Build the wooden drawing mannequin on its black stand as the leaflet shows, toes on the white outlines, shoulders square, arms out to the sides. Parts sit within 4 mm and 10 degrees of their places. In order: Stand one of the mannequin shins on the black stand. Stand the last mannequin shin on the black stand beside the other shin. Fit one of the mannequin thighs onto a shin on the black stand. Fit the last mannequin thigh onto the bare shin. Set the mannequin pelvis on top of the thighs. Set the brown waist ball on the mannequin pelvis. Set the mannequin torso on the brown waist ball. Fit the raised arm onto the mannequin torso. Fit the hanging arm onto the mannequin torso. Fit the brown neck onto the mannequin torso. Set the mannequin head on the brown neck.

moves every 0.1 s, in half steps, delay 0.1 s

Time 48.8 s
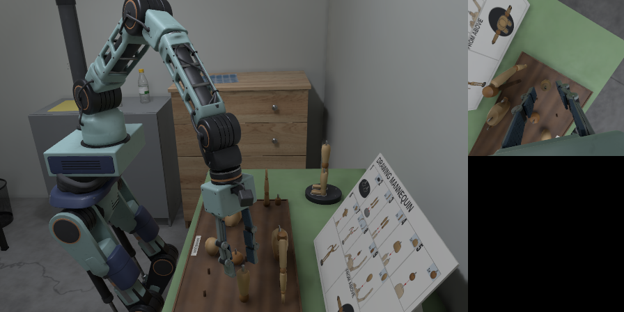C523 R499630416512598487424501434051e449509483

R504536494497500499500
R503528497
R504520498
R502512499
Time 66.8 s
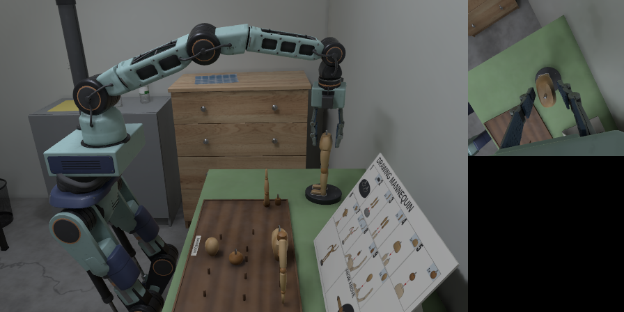C523 R568606534504599516595501470056e478529520

R493434483500504500500
R486434476498510501500
R466458455498514501500
R446490438500518500500
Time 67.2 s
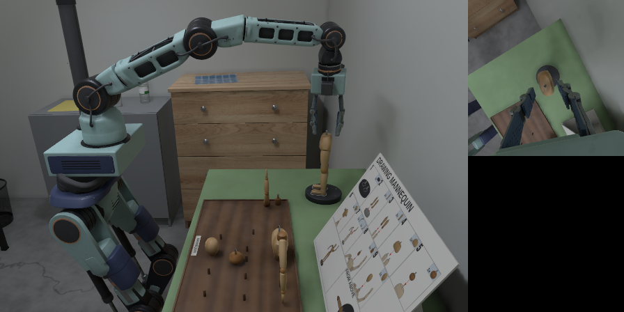C523 R567594531505599515594500467056e475524520

R437522426500518500500
R433542426500520500500
R433550426501520502500
R429550423499520503500
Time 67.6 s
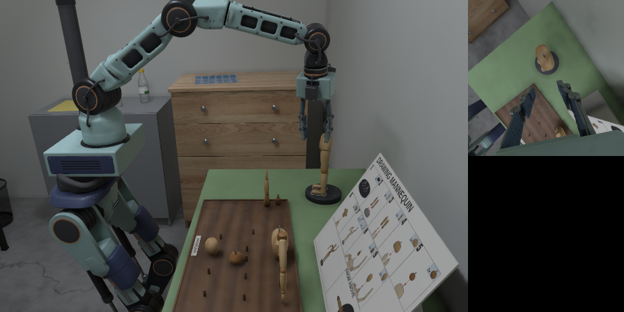C523 R555597516507599514589500454056e464508511

R429548423498520501500
R431548427500520500500
R430550425500520500500
R432550424500520500500
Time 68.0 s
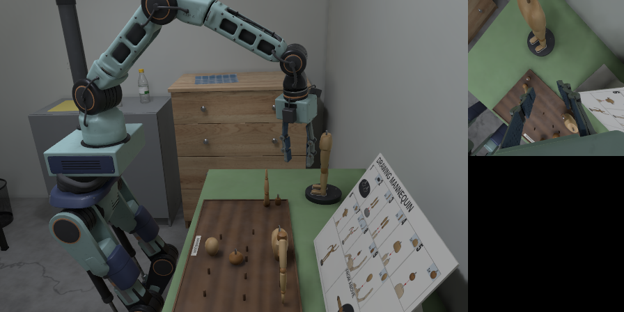C523 R540608499509599513581500441056e455501504

R435546425500520500500
R431548422500520500500
R432548424500520500500
R433548426500520500500
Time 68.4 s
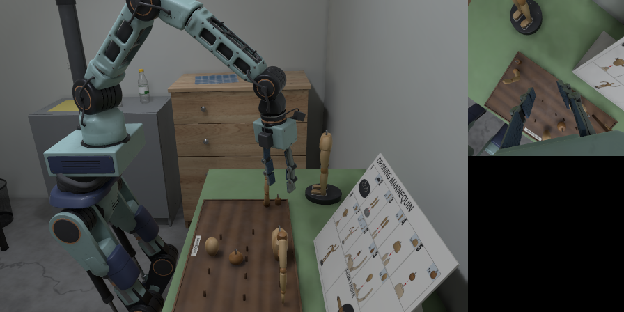C523 R525619482512599511571500430056e448499496

R433548426500520500500
R429550423500520500500
R430548425500520500500
R433548426500520500500
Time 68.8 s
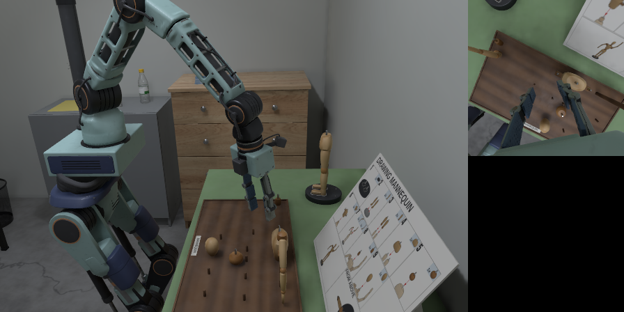C523 R511629466514599510560499420056e444500488

R439544432500520500500
R445538440500518500503
R458528455500512500500
R474518469500508500500
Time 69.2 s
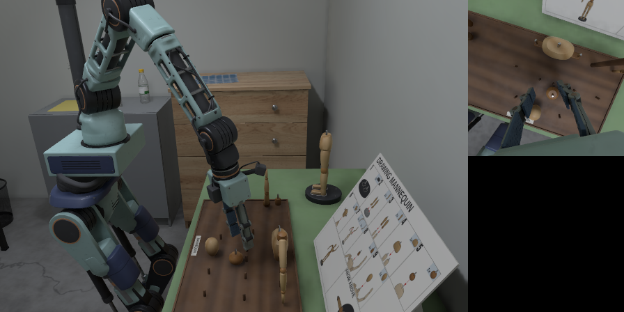C523 R497639450515598508547500412058e439504478

R489510485
hold
hold
hold
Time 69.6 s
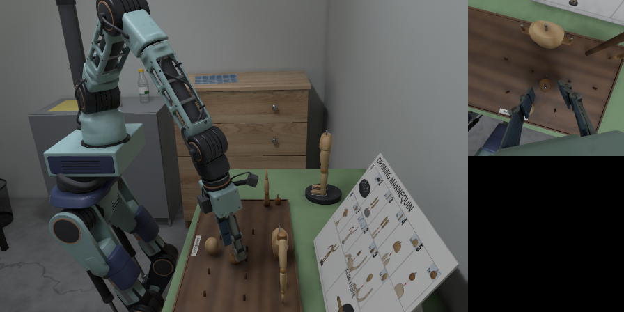C523 R494642446516598508544500410059e437505475

hold
R503518503
R506534504
R506538504
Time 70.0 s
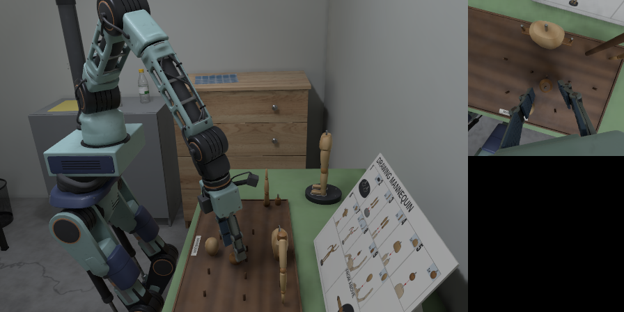C523 R494643446516598507544500410059e438506475

R504526500499500498500
R503514501
R500504500
hold
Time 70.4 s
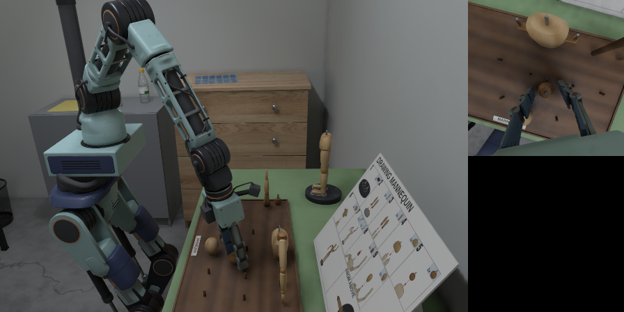C523 R495649447516598507544499410059e440510473

R500500500500500500460
R500500500500500500460
R500500500500500500460
R500500500500500500460
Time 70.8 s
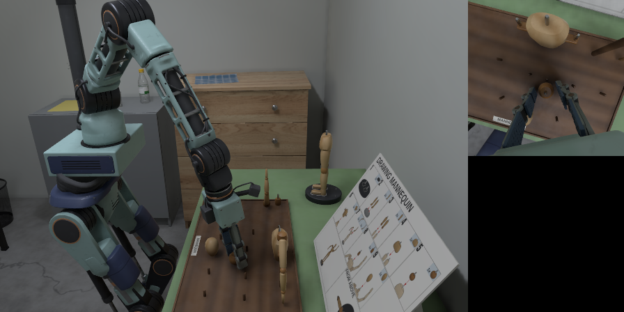C523 R495649447516598507544499410043e440510473

R500500500500500500463
hold
hold
hold
